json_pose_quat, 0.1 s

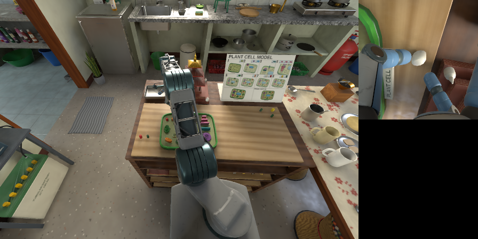R 664 193 63, -6 -8 -99, 79 -61 0, 35, tips 0 -28 157, 124 0 138, 0 26 158, -124 0 138. Base. Camera 14 163 741, 60 0 -80, 0 -100 0
{"arm": {"position": [0.664, 0.193, 0.063], "rotation": [0.023, 0.896, 0.441, -0.045], "gripper": 0.035, "thumb": [0.000, -0.028, 0.157], "index": [0.124, 0.000, 0.138], "middle": [0.000, 0.026, 0.158], "ring": [-0.124, 0.000, 0.138]}, "base": [0.000, 0.000, 0.000]}

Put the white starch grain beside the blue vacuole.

{"arm": {"position": [0.664, 0.193, 0.045], "rotation": [0.023, 0.896, 0.442, -0.045], "gripper": 0.025, "thumb": [0.000, -0.023, 0.157], "middle": [0.000, 0.020, 0.158]}}
